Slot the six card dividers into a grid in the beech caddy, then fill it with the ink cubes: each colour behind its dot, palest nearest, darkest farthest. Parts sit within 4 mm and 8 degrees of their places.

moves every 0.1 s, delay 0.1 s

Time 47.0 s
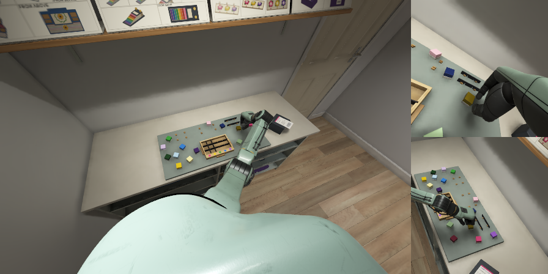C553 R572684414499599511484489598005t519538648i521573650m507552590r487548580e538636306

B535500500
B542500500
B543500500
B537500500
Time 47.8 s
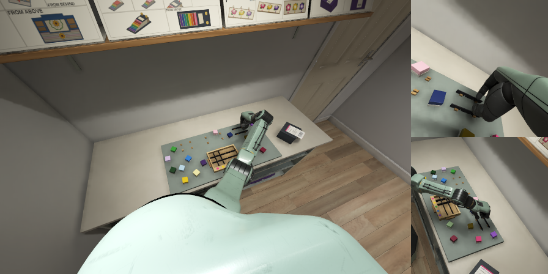C553 R572685414499599510484490598005t519538648i521573650m507552590r487548580e538636305

hold
hold
hold
hold
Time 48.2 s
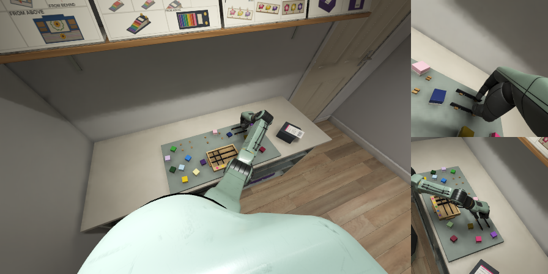C553 R572685414499599511484489598005t519538648i521573650m507552590r487548580e538637306

hold
R500504500
R499510501
R499512501
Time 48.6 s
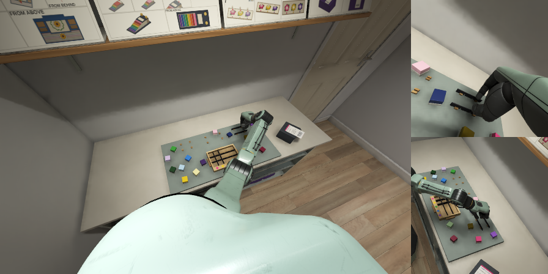C553 R572685414499599511484489598005t519538648i521573650m507552590r487548580e538637306

R499512501
R499511500
R500509500500500500500
R500506500
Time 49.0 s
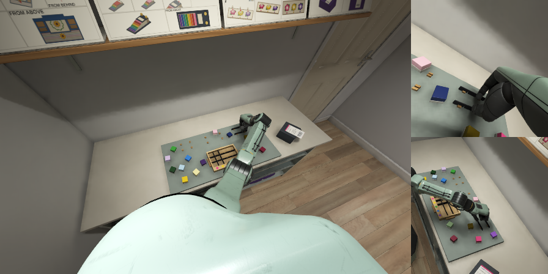C553 R571691415499599511484489598005t519538648i521573650m507552590r487548580e537637306

hold
hold
hold
R498506499
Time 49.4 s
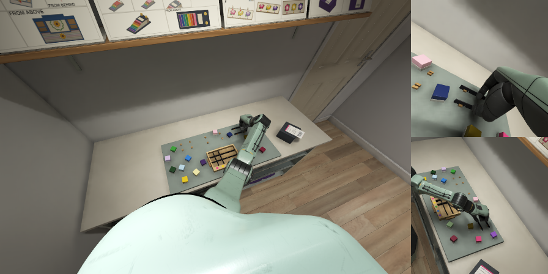C553 R571692415499599510484490598005t519538648i521573650m507552590r487548580e538636306

R497512498
R498515498
R500514499t500501500i500499500
R500511499t500504500i500496500
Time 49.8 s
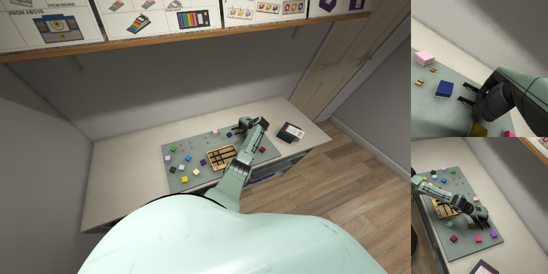C553 R571697414499599510484490598005t519538648i521573650m507552590r487548580e537637305

R500507500i500496500
R500504500t500504500i500495500
Rt500503500i500495500
Rt500503500i501495500
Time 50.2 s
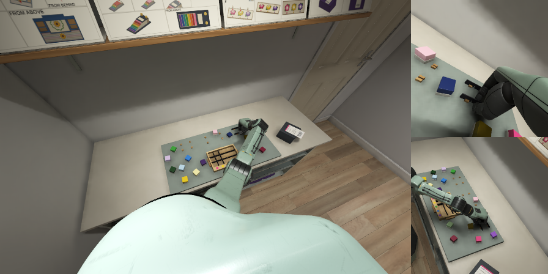C553 R571700414499599510484490598000t519542648i522568650m507552590r487548580e537637306

Rt500503500i501495500
Rt500504500i501496500
Rt500504500i500497500
Rt500499500
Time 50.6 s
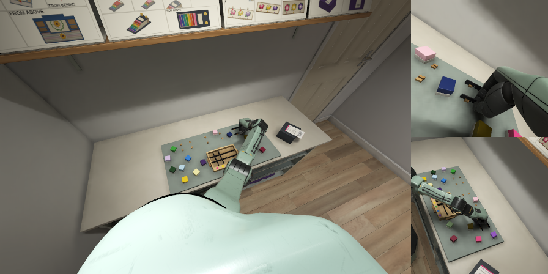C553 R571700414499599510484490598000t519545649i522564651m507552590r487548580e537637306

R499500500t501503499i501494498m501500499r500500499
R499497500t501507497i502492497m501500496r500500496
R500492500
R500485499t501509497i501496498m500500496r500500496
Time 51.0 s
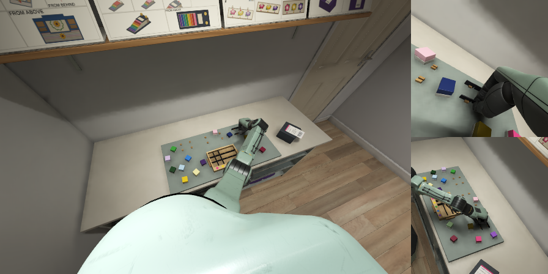C553 R571699414499599510484490598000t520544649i523560650m508552587r487549577e537637305

R500480499t501508498i500497499m500500496r500500497
R498480497500501500500m500500496r500500497
R496483495500502500500m500500496r500500497
R495489493500506500500m500500496r500501497
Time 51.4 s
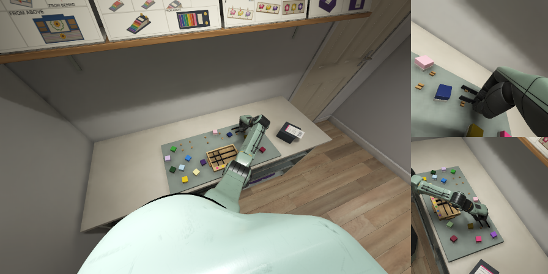C553 R570691413499599511485489598000t520544649i523560650m508553582r487549573e536638304

R494494491500511500500
R490498487500514500500m500500496r500501497
R487500483500516500500
R487500481500518500500
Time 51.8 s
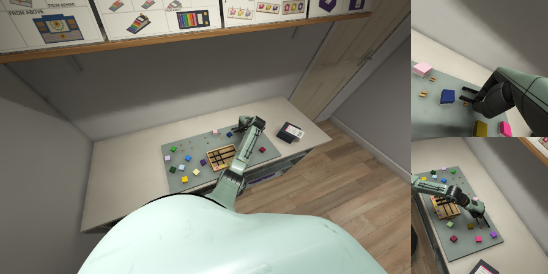C553 R567689408501599511503489599000t520544649i523560650m508553578r487550570e530646298

R487500481500518500500i500497499m500502498r500501498
R487500480499518500500
R486500481499518500500
R487500481499518500500t501509498r500501499
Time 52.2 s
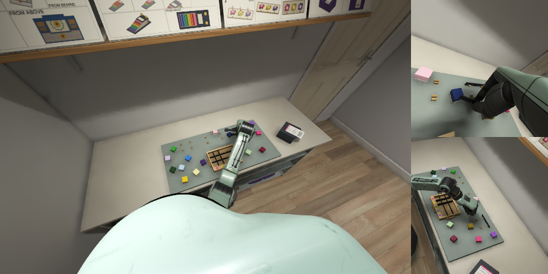C553 R561688399504599510531489595000t519544649i523560650m508554575r486551568e521655288

R487501481499518500500
R486501481500518500500
R486501481500518500500
R487501481499518500500
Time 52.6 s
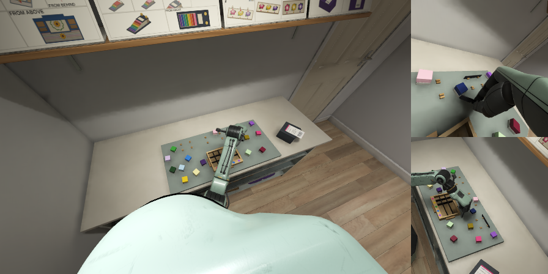C553 R555689390506599510556489582000t519545649i523561650m508555575r486552567e513660281

R487501481499518500500
R487501482499518500500
R487500482499518500500
R486500481498518500500
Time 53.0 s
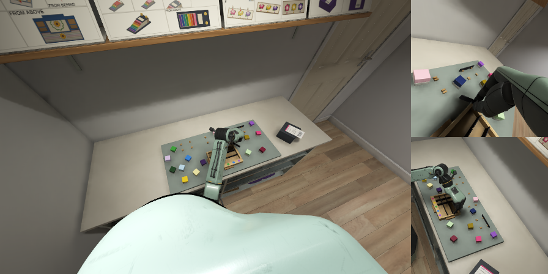C553 R550689382508599508576489564000t519545649i523561650m508555575r486552567e507663276

R486501481498518500500
R487501482499518500500
R487501482499518500500
R487501482499517500500
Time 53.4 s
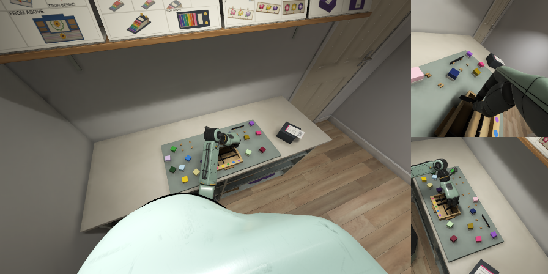C553 R544689373510599505591489540000t519545649i523561650m508555575r486552567e503664274

R488501484498516500500
R491503488498513500500
R494504493499510500500
R497507496499505501500
